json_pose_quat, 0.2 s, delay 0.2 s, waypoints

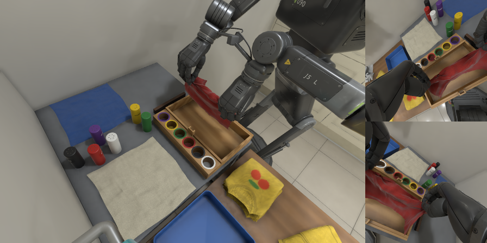R 448 8 176, -3 1 -100, 92 39 -2, 0, tips 18 47 121, 21 60 126, 3 52 124, -13 50 122, -27 52 109. L 379 175 177, -31 -18 -93, -87 -35 36, 0, tips 17 -46 121, 18 -59 126, 4 -53 123, -13 -51 122, -27 -53 109. Base. Camera 675 500 608, -25 -57 -78, -95 30 8
{"right": {"position": [0.448, 0.008, 0.176], "rotation": [0.012, -0.554, -0.833, 0.005], "gripper": 0.000, "thumb": [0.018, 0.047, 0.121], "index": [0.021, 0.060, 0.126], "middle": [0.003, 0.052, 0.124], "ring": [-0.013, 0.050, 0.122], "little": [-0.027, 0.052, 0.109]}, "left": {"position": [0.379, 0.175, 0.177], "rotation": [0.166, 0.817, -0.547, -0.081], "gripper": 0.000, "thumb": [0.017, -0.046, 0.121], "index": [0.018, -0.059, 0.126], "middle": [0.004, -0.053, 0.123], "ring": [-0.013, -0.051, 0.122], "little": [-0.027, -0.053, 0.109]}, "base": [0.000, 0.000, 0.000]}

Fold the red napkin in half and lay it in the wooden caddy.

{"right": {"position": [0.434, 0.029, 0.172], "rotation": [0.018, -0.554, -0.832, 0.012], "thumb": [0.020, 0.070, 0.108], "index": [0.020, 0.039, 0.117], "middle": [0.005, 0.047, 0.121], "ring": [-0.013, 0.052, 0.122], "little": [-0.027, 0.053, 0.109]}, "left": {"position": [0.364, 0.196, 0.173], "rotation": [0.167, 0.816, -0.547, -0.083], "thumb": [0.019, -0.067, 0.109], "index": [0.020, -0.039, 0.118], "middle": [0.004, -0.048, 0.121]}}
